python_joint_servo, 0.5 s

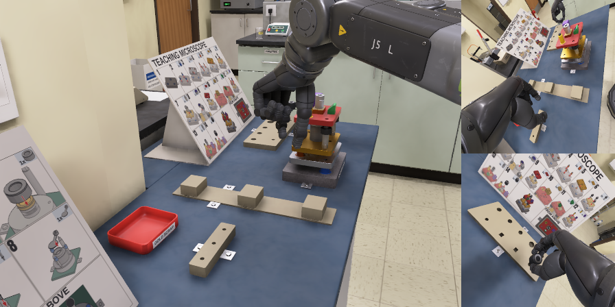R joints 105 59 -108 95 78 -47 28, 567 -300 76, 0 0 -100, 97 25 0, 19, tips 14 29 125, 25 62 127, 6 64 126, -9 40 63, -21 39 57. L joints 135 78 -115 114 110 -64 -11, 418 299 203, 0 0 -100, -71 71 0, 17, tips 15 -24 124, 15 -69 126, 6 -43 74, -10 -40 66, -21 -39 60. Torso joints 260. Base. Camera 265 906 439, 36 -84 -40, -92 -38 -2
right.servo_j([1.830, 1.032, -1.883, 1.660, 1.369, -0.821, 0.481])
right.gripper.move(0.019)
right.move_thumb(0.014, 0.029, 0.125)
right.move_index(0.025, 0.062, 0.127)
right.move_middle(0.006, 0.064, 0.126)
right.move_ring(-0.009, 0.040, 0.063)
right.move_little(-0.021, 0.039, 0.057)
left.servo_j([2.357, 1.355, -2.013, 1.982, 1.926, -1.118, -0.185])
left.gripper.move(0.017)
left.move_thumb(0.015, -0.024, 0.124)
left.move_index(0.015, -0.069, 0.126)
left.move_middle(0.006, -0.043, 0.074)
left.move_ring(-0.010, -0.040, 0.066)
left.move_little(-0.021, -0.039, 0.060)
torso.move(0.260)
base.move(0.000, 0.000, 0.000)

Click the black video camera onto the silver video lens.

right.servo_j([1.990, 0.947, -1.864, 1.888, 1.318, -1.009, 0.791])
right.gripper.move(0.004)
right.move_thumb(0.016, 0.040, 0.122)
right.move_index(0.023, 0.054, 0.124)
right.move_middle(0.006, 0.060, 0.124)
right.move_ring(-0.009, 0.040, 0.059)
right.move_little(-0.020, 0.040, 0.054)
left.servo_j([2.358, 1.355, -2.013, 1.982, 1.927, -1.119, -0.185])
left.move_middle(0.006, -0.043, 0.073)
left.move_little(-0.021, -0.040, 0.059)
